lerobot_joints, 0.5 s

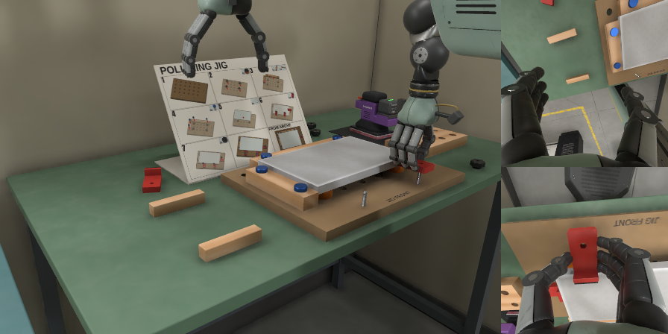R joints 86 23 -117 129 -69 -21 93, 308 -95 75, -1 1 -100, -17 98 1, 34, tips 0 -27 144, 23 25 146, 0 25 146, -23 25 146. L joints 141 68 -130 134 -84 18 -130, 376 338 303, -1 0 -100, -18 -98 0, 119, tips 0 69 145, 23 -68 147, 0 -68 147, -23 -68 147. Torso joints 869. Base. Camera -336 654 405, 83 -43 -36, -45 -89 0
{"right_j1.pos": 85.5, "right_j2.pos": 23.4, "right_j3.pos": -116.8, "right_j4.pos": 129.0, "right_j5.pos": -69.0, "right_j6.pos": -20.8, "right_j7.pos": 92.6, "right_grip.pos": 27, "right_thumb_x.pos": 0.0, "right_thumb_y.pos": -26.7, "right_thumb_z.pos": 144.4, "right_index_x.pos": 23.0, "right_index_y.pos": 25.4, "right_index_z.pos": 146.1, "right_middle_x.pos": 0.0, "right_middle_y.pos": 25.2, "right_middle_z.pos": 146.3, "right_ring_x.pos": -23.0, "right_ring_y.pos": 25.1, "right_ring_z.pos": 146.3, "left_j1.pos": 140.8, "left_j2.pos": 68.1, "left_j3.pos": -130.0, "left_j4.pos": 133.9, "left_j5.pos": -84.2, "left_j6.pos": 18.3, "left_j7.pos": -130.3, "left_grip.pos": 95, "left_thumb_x.pos": 0.0, "left_thumb_y.pos": 69.2, "left_thumb_z.pos": 145.2, "left_index_x.pos": 23.0, "left_index_y.pos": -67.7, "left_index_z.pos": 146.9, "left_middle_x.pos": 0.0, "left_middle_y.pos": -67.7, "left_middle_z.pos": 146.9, "left_ring_x.pos": -23.0, "left_ring_y.pos": -67.7, "left_ring_z.pos": 147.0, "t1.pos": 868.8, "forward.pos": 0.0, "left.pos": 0.0, "turn_left.pos": 0.0}

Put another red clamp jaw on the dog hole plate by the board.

{"right_j1.pos": 83.8, "right_j2.pos": 23.5, "right_j3.pos": -117.5, "right_j4.pos": 127.3, "right_j5.pos": -67.8, "right_j6.pos": -21.8, "right_j7.pos": 90.6, "right_grip.pos": 16, "right_thumb_x.pos": 0.0, "right_thumb_y.pos": -5.4, "right_thumb_z.pos": 137.2, "right_index_x.pos": 23.0, "right_index_y.pos": 12.1, "right_index_z.pos": 142.3, "right_middle_x.pos": 0.0, "right_middle_y.pos": 12.0, "right_middle_z.pos": 142.5, "right_ring_x.pos": -23.0, "right_ring_y.pos": 11.9, "right_ring_z.pos": 142.5, "left_j1.pos": 140.8, "left_j2.pos": 68.1, "left_j3.pos": -130.0, "left_j4.pos": 133.9, "left_j5.pos": -84.2, "left_j6.pos": 18.3, "left_j7.pos": -130.3, "left_grip.pos": 95, "left_thumb_x.pos": 0.0, "left_thumb_y.pos": 69.1, "left_thumb_z.pos": 145.3, "left_index_x.pos": 23.0, "left_index_y.pos": -67.6, "left_index_z.pos": 146.9, "left_middle_x.pos": 0.0, "left_middle_y.pos": -67.6, "left_middle_z.pos": 147.0, "left_ring_x.pos": -23.0, "left_ring_y.pos": -67.6, "left_ring_z.pos": 147.0, "t1.pos": 868.8, "forward.pos": 0.0, "left.pos": -0.1, "turn_left.pos": 0.0}
